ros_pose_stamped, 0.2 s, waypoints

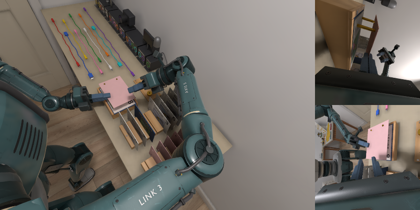R 433 42 170, -59 49 -64, 79 15 -60, 26. L 359 126 85, 89 -45 2, 1 5 100, 0. Base. Camera 209 -249 665, 43 31 -85, 74 -65 14
right_pose: {position: {x: 0.4334, y: 0.0417, z: 0.1698}, orientation: {x: -0.650, y: -0.632, z: 0.042, w: 0.421}}
right_gripper: {position: 0.0255}
left_pose: {position: {x: 0.3593, y: 0.1259, z: 0.0852}, orientation: {x: 0.589, y: 0.381, z: 0.358, w: 0.616}}
left_gripper: {position: 0.0003}
base: {forward: 0.0000, left: 0.0000, turn_left: 0.000}

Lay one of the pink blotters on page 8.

right_pose: {position: {x: 0.4664, y: 0.0055, z: 0.1661}, orientation: {x: -0.666, y: -0.630, z: 0.054, w: 0.396}}
left_pose: {position: {x: 0.3591, y: 0.1262, z: 0.0849}, orientation: {x: 0.587, y: 0.377, z: 0.362, w: 0.618}}
left_gripper: {position: 0.0000}
base: {forward: -0.0007, left: -0.0004, turn_left: 0.000}
